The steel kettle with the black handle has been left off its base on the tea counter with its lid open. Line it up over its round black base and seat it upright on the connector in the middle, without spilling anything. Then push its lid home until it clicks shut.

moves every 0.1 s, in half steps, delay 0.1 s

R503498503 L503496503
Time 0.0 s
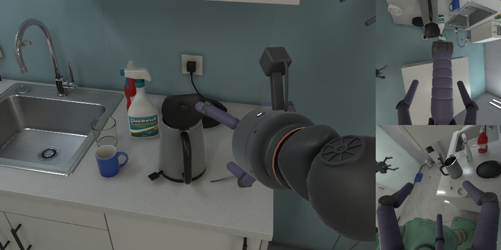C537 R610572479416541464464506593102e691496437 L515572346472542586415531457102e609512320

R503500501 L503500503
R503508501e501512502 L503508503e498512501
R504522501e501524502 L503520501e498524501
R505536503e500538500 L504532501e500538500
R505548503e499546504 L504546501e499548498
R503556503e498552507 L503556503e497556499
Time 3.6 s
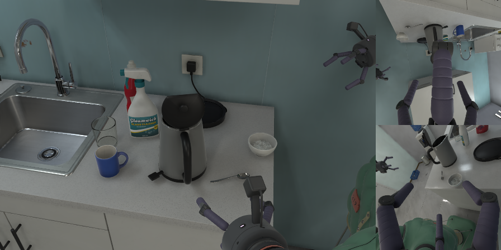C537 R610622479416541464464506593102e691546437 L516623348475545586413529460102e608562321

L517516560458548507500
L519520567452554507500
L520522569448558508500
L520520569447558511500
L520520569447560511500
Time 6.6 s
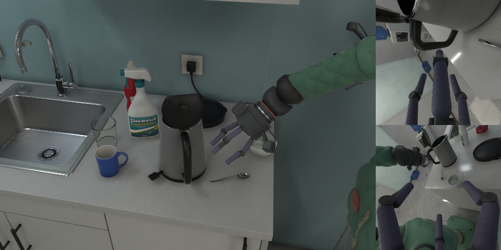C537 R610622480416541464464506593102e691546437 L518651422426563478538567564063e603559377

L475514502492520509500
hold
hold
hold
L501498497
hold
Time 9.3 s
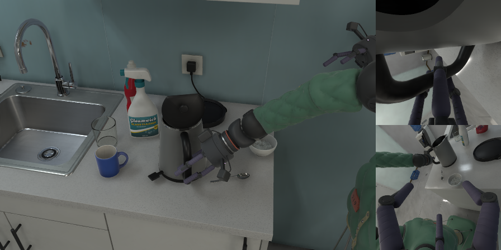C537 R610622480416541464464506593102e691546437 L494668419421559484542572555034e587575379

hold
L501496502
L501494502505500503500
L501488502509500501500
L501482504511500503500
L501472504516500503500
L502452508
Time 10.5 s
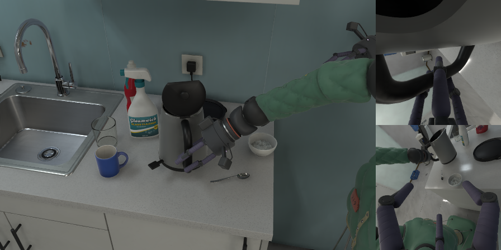C537 R610622479416541464464506593102e691546437 L494658422421559486542571557034e590570379

L521480598511506503500
L524486610509506503500
L525486618511506503500
L527488619511506503500
L527488619511508501500
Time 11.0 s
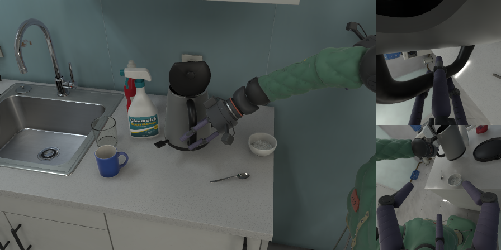C537 R610622480416541464464506593102e691546437 L498655442420559488543571556034e592571391

L525488618511508501500
R503496497 L525488618511508501500
L525488618513508502500
L525492612
L524494603513506502500
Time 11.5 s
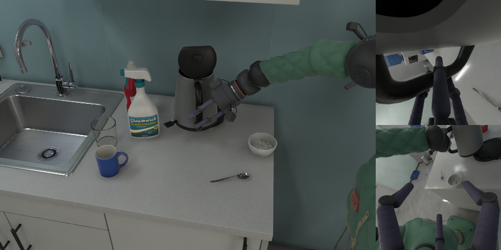C537 R610622480416541464464506593102e691546437 L503654468420559491546571553034e594578407

L521498592511506503500
L518500583
L515500567511504501500
L511498547511504501500
L508492527
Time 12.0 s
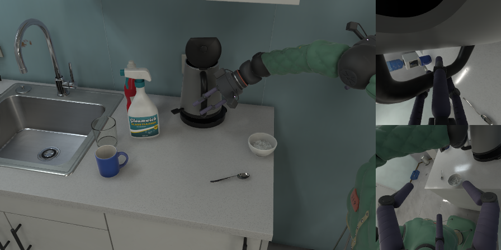C537 R610622480416541464464506593102e691546436 L507657488419559494548571552034e596587421

hold
hold
hold
hold
L502490499
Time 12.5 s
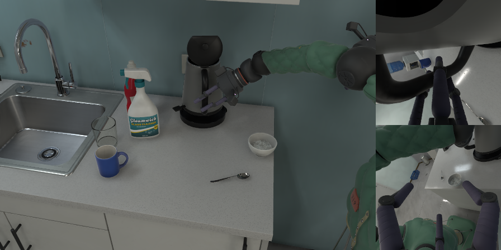C537 R610622480416541464464506593102e691546436 L508657492419559495548571551034e597589423

hold
hold
hold
L503504497508500499500
L505516494506500498500
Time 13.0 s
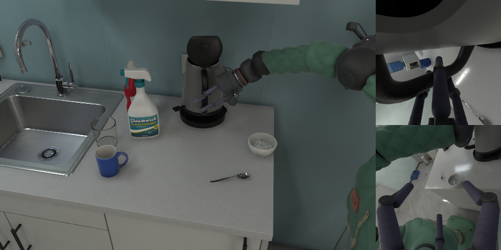C537 R610622480416541464464506593102e691546436 L507657492419559495548571551034e597589423

L505526494
L503524497
L502512499509500501500
L503506501506500500500
L504502501503500501500
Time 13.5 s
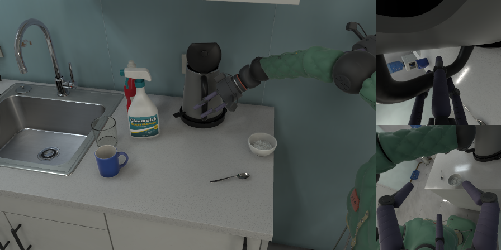C537 R609622480416541464464506593102e691546436 L507663491420559494549572550034e596592424

L504502501502500499500
L504502499500500500500
hold
L504500499
hold
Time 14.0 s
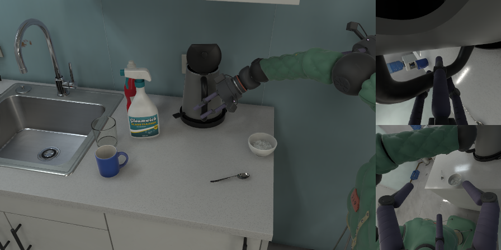C537 R610622480416541464464506593102e691546437 L507664492419559494549572550034e596594425

hold
L501496497500500500500
hold
hold
hold
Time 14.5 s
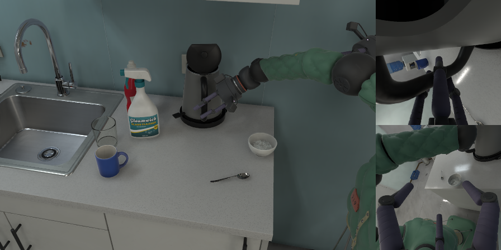C537 R610622480416541464464506593102e691546437 L507664492419559494549572550034e595594425

L503496497500500500529
hold
hold
hold
hold
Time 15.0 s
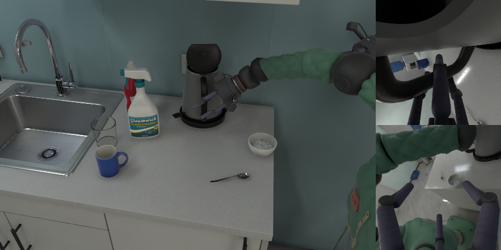C537 R610622480416541464464506593102e691546437 L507663492419558494548572550051e596593425

L503502497
hold
L511494496
L525484494
L542470493
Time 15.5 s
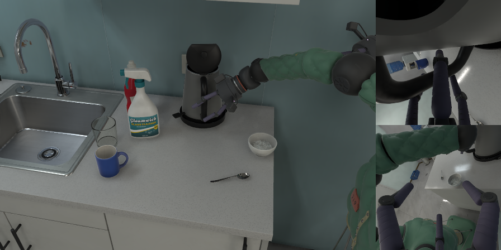C537 R610622480416541464464506593102e691546437 L507664492419559494549572549063e596594425

L558458496
L562452497
L561454500
L546466498
hold
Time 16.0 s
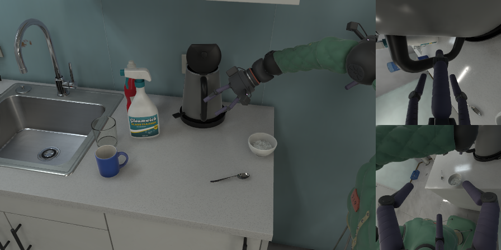C537 R610622480416541464464506593102e691546437 L518656491419558494548572549063e601585423

hold
hold
hold
hold
hold
hold
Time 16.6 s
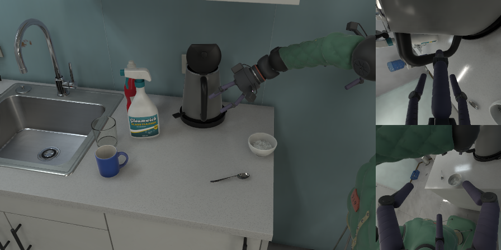C537 R610622480416541464464506593102e691546437 L521654492419559494549572549063e603583422

L503492497
hold
hold
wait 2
L501486497498506501460
L499472498495512504460
